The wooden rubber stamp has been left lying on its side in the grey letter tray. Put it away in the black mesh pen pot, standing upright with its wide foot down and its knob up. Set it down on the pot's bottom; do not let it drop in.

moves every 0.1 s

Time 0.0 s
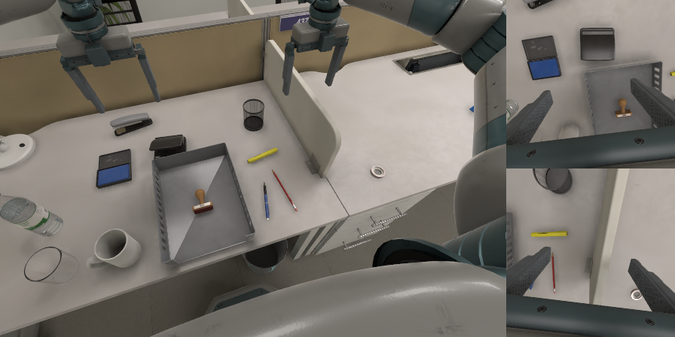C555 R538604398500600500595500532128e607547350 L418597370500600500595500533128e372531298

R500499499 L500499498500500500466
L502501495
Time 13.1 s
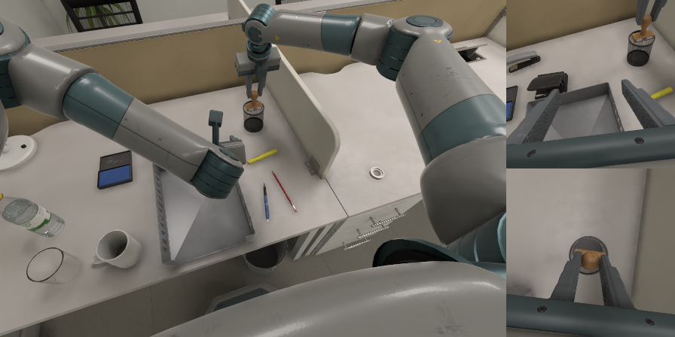C555 R498630423493597525596499529029e574556362 L469617356479560577597504523100e410538320

hold
hold
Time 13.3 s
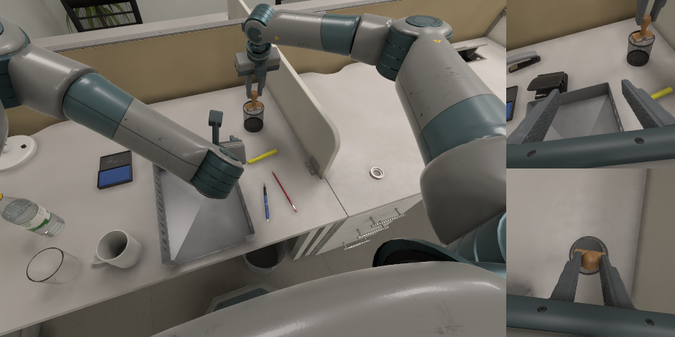C555 R498630423493597525596499529029e574556362 L469617356479560577597504523100e410538320

hold
R499499499
R498499500
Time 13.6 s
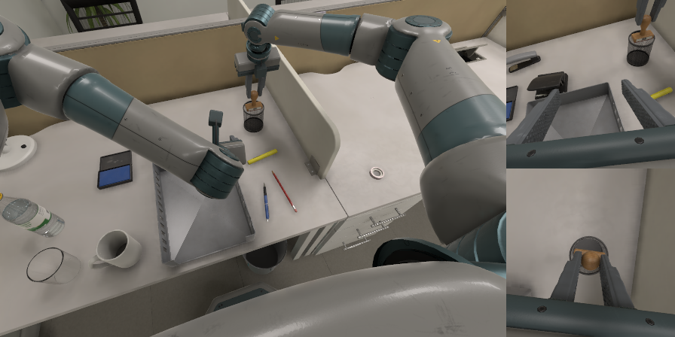C555 R498630423494597525596499529029e574556362 L469617356479560577597504523100e410538320

R498500500
R499502500
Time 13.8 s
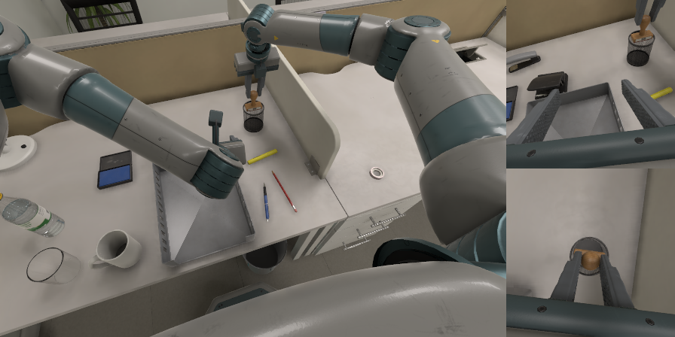C555 R497630424493597525596499529029e574556362 L469617356479560577597504523100e410538320

R500504499
R500506499
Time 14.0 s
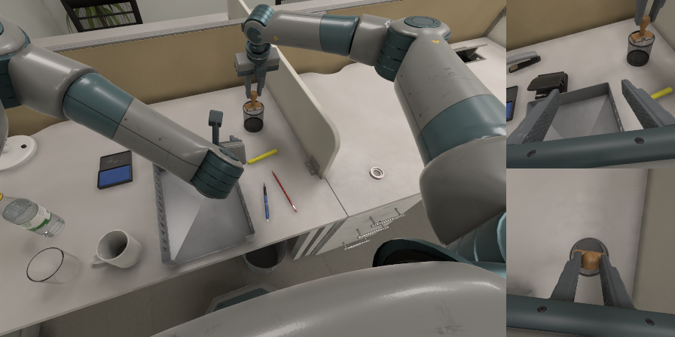C555 R497631424493597525596500529029e574556362 L469617356479560577597504523100e410538320

R500498499
hold
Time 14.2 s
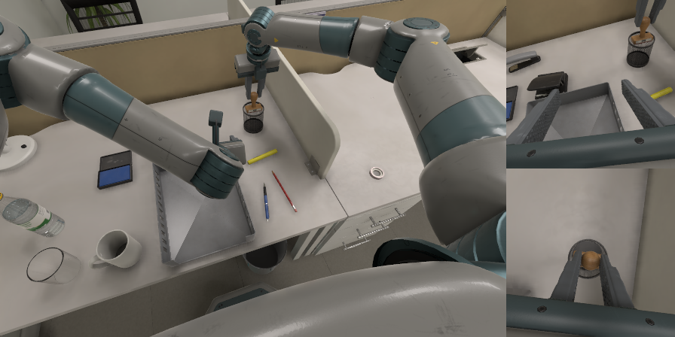C555 R497631424493597525596499529029e574557362 L469617356479560577597504523100e410538320

hold
hold
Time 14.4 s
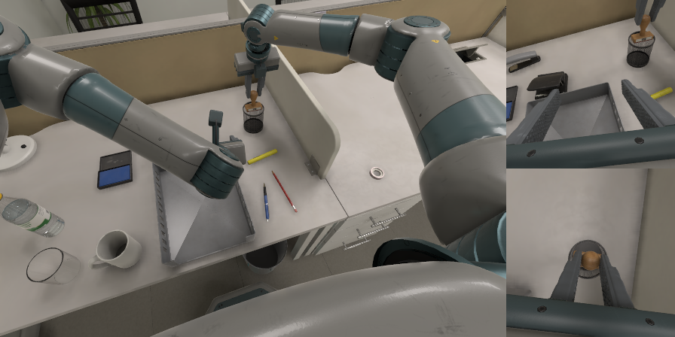C555 R497630424493597525596499529029e574556362 L469617356479560577597504523100e410538320

hold
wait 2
R500498500
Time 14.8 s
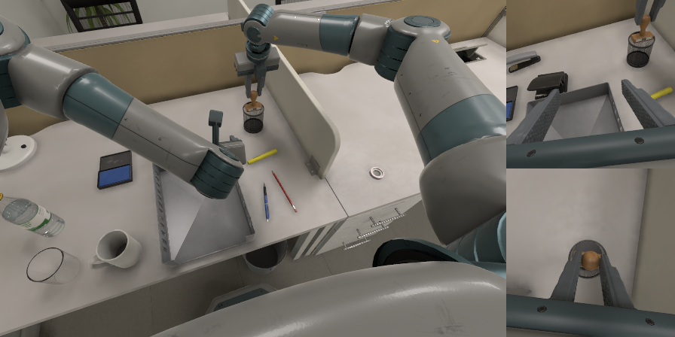C555 R497630424493597525596499529029e574556362 L469617356479560577597504523100e410538320

R500499500
R499501500
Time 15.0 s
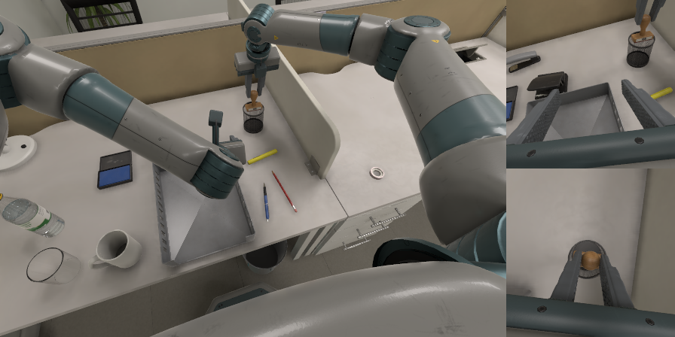C555 R498630424493597525596499529029e574556362 L469617356479560577597504523100e410538320

R499504499
R499505497502500500500
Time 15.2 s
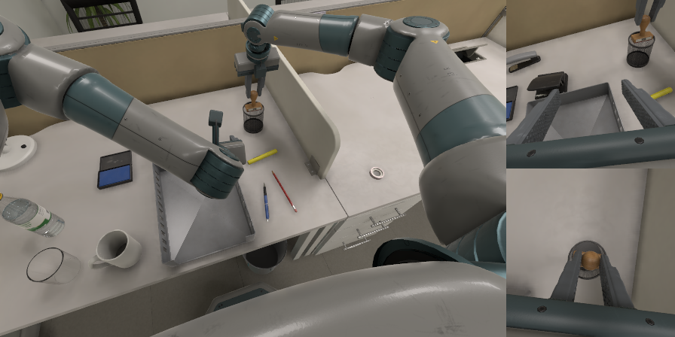C555 R497631424493597525596499529029e573556362 L469617356479560577597504523100e410538320

R499505496
R499504496503500500500
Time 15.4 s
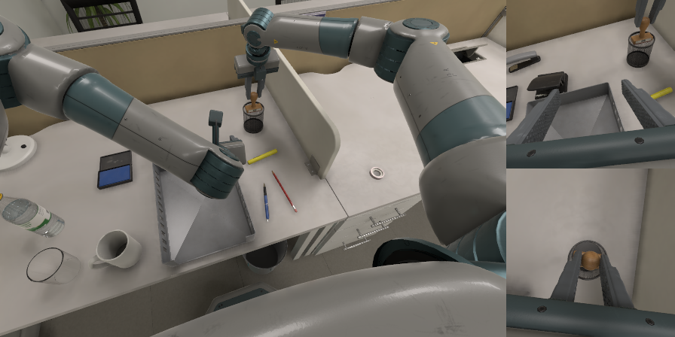C555 R497632424493596526596499529029e574557362 L469617356479560577597504523100e411538320

R499504496503500499500
R499503497503500499500
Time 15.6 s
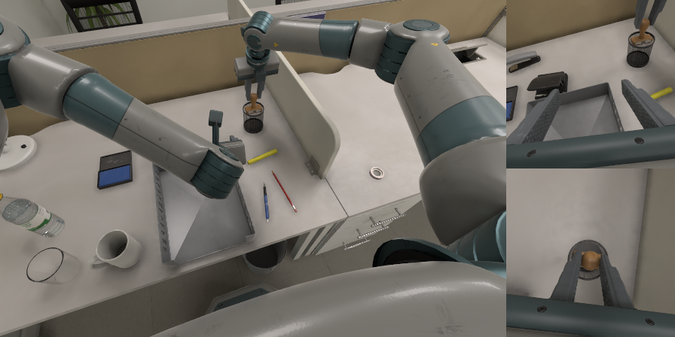C555 R497633423494596528596498529029e574558361 L469617356479560577597504523100e410538320

hold
hold
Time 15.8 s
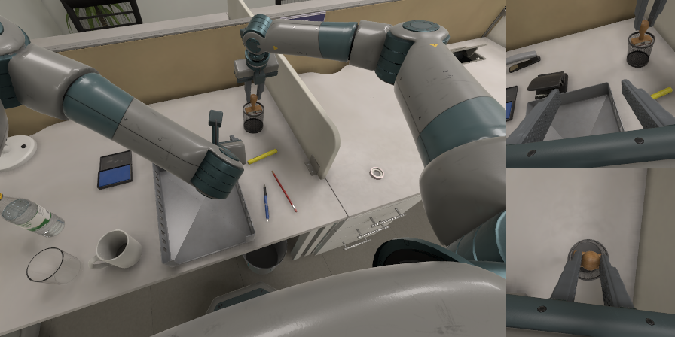C555 R497634423494596529596497528029e574558361 L469617356479560577597504523100e410538320

hold
R500504498
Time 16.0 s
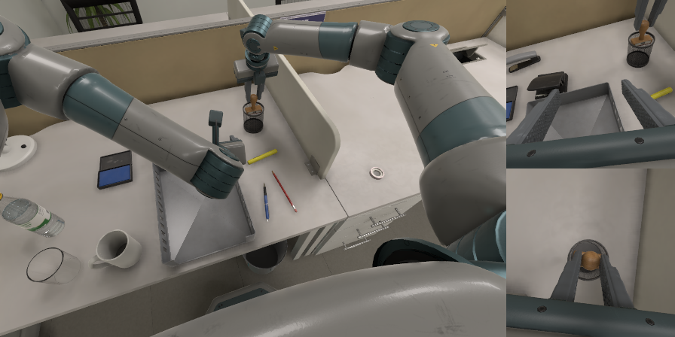C555 R497634423494595529596497528029e574558361 L469617356479560577597504523100e410538320

R500510498
R500520498
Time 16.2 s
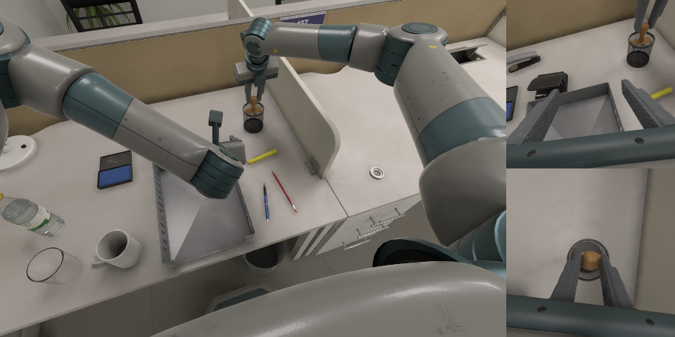C555 R497636423494596529596497528029e574559361 L469617356479560577597504523100e410538320

R499528499
R499534499
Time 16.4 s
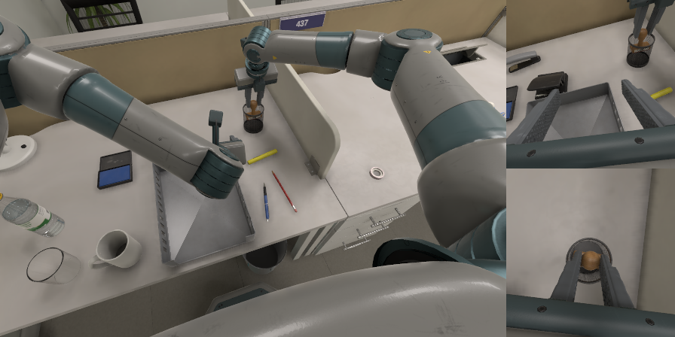C555 R497642423494596529596497528029e574561361 L469617356479560577597504523100e410538320

R499534499
R500528498
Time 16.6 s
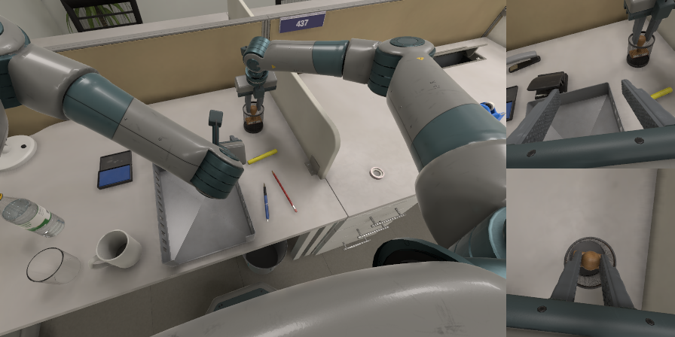C555 R497647423494596529596497528029e573565361 L469617356479560577597504523100e410538320

R500519498
R500511499
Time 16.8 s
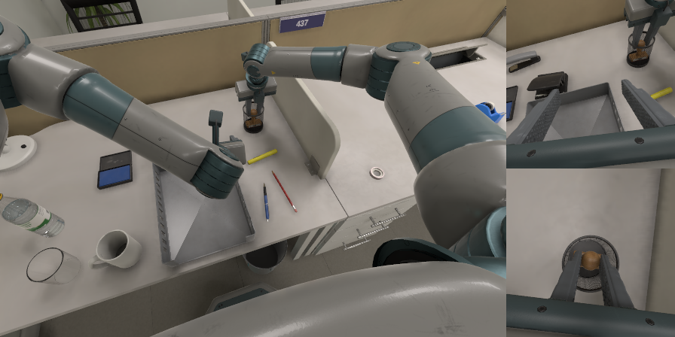C555 R497652423494596529596497528029e572567360 L469617356479560577597504523100e410538320

R499505499
hold
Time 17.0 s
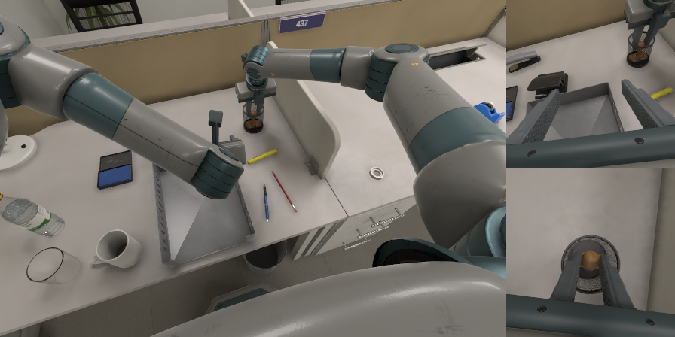C555 R497653423494595529596497528029e572568360 L469617356479560577597504523100e410538320

hold
hold
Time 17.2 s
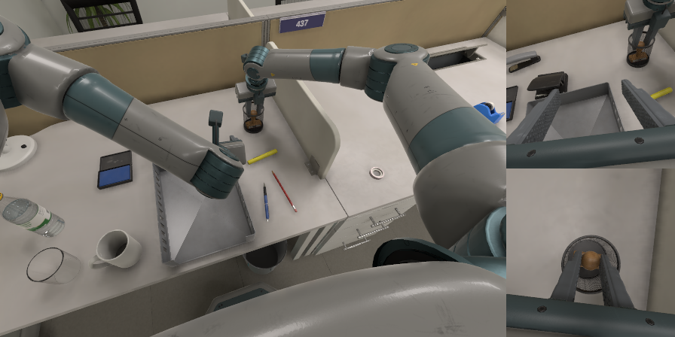C555 R497653423494595529596497528029e572568361 L469617356479560577597504523100e410538320

R499500498500500500510
R499500498500500500506
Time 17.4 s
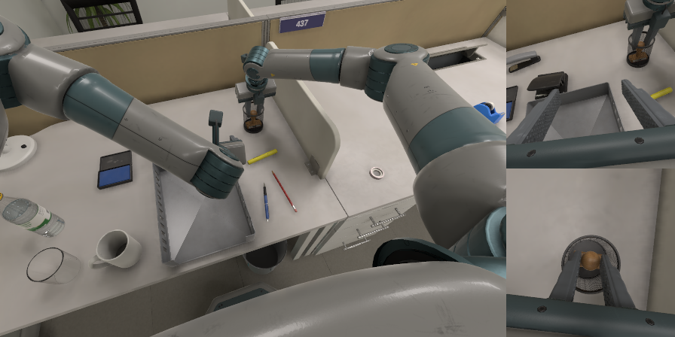C555 R497653423494595529596497528031e572568361 L469617356479560577597504523100e410538320

hold
R500498499
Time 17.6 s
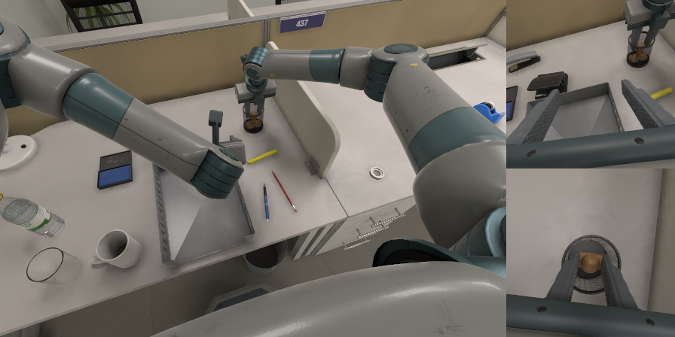C555 R497653423494595529596497528035e572568360 L469617356479560577597504523100e410538320

R500495499
R500492498
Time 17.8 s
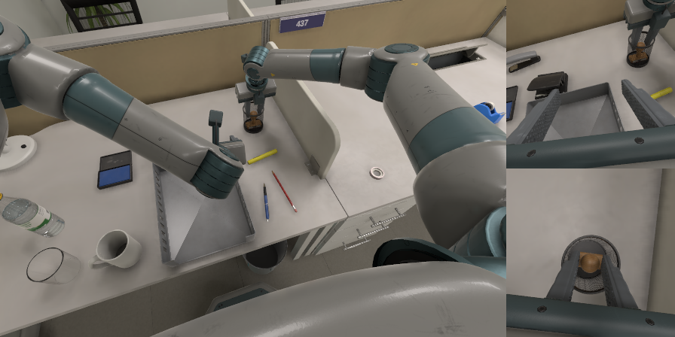C555 R497653423494595529596497528035e572568360 L469617356479560577597504523100e410538320

R500484496
R500474494
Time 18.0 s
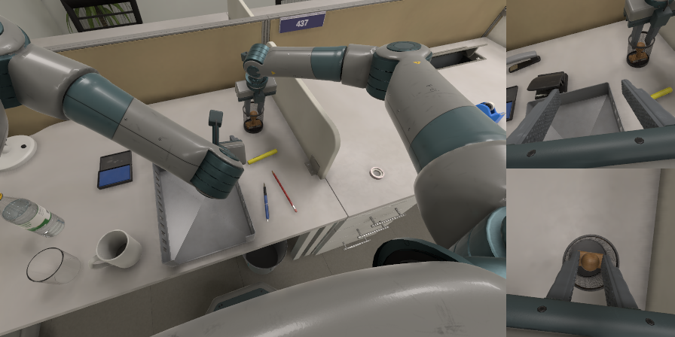C555 R497650422494595529596497528035e573567360 L469617356479560577597504523100e410538320

R501463491
R502455486
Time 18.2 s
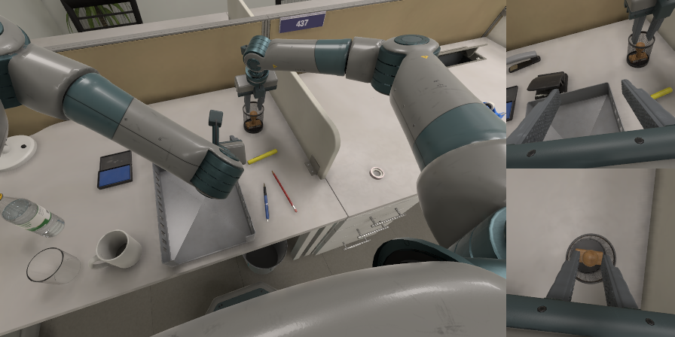C555 R497645422494595529596497528035e574564361 L469617356479560577597504523100e410538320

R504451480
R504451475
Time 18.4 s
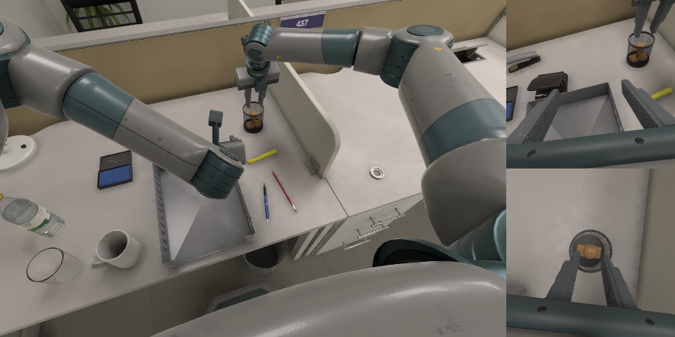C555 R498634418494595530596497528035e577559361 L469617356479560577597504523100e410538320

R504458475
R503469479
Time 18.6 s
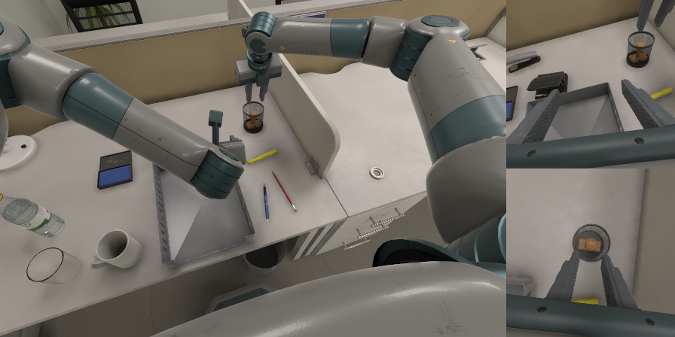C555 R499627413494595530596497528035e580555360 L469617356479560577597504523100e410538320

R502481486
R501491492
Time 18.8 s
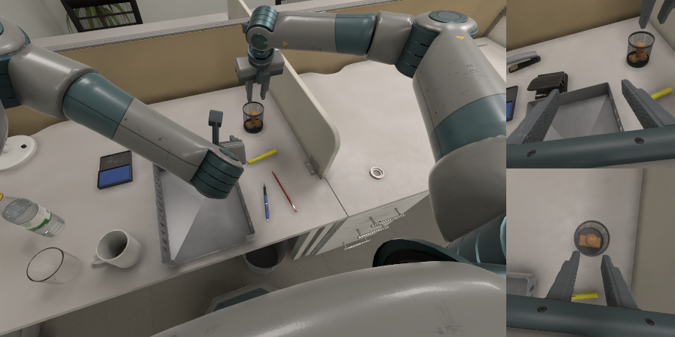C555 R500624411494595530596497528035e582553360 L469617356479560577597504523100e410538320

hold
R500499498
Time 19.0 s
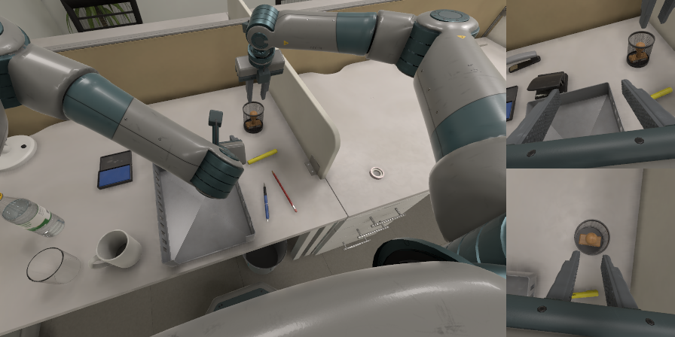C555 R500624411494595529596497528035e582553360 L469617356479560577597504523100e410538320

hold
hold
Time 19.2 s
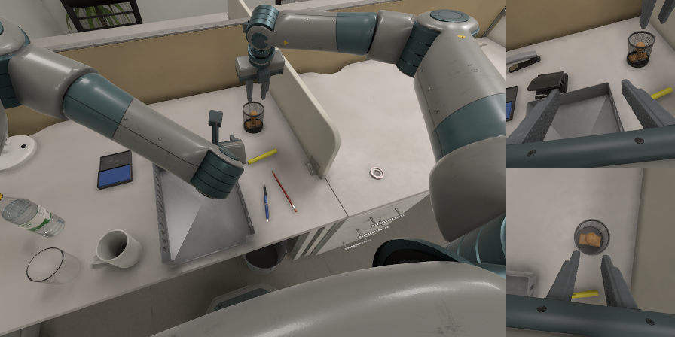C555 R500624411494595529596497528035e582553360 L469617356479560577597504523100e410538320

hold
hold
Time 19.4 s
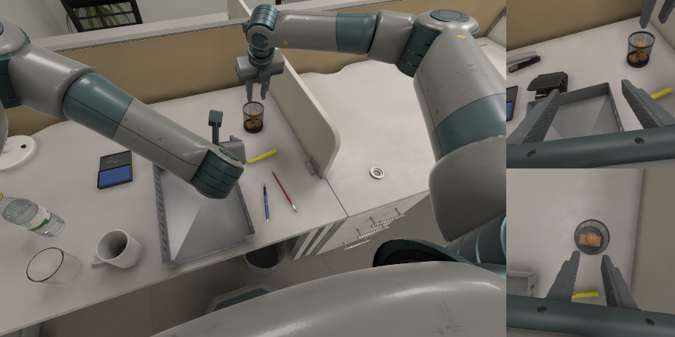C555 R500624411494595529596497528035e582553360 L469617356479560577597504523100e410538320

hold
hold
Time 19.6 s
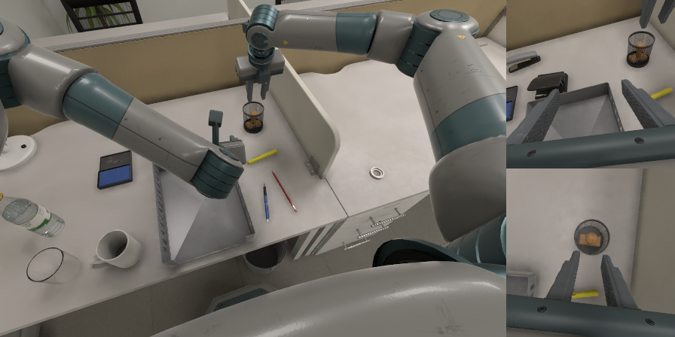C555 R500624411494595529596497528035e582553360 L469617356479560577597504523100e410538320

done
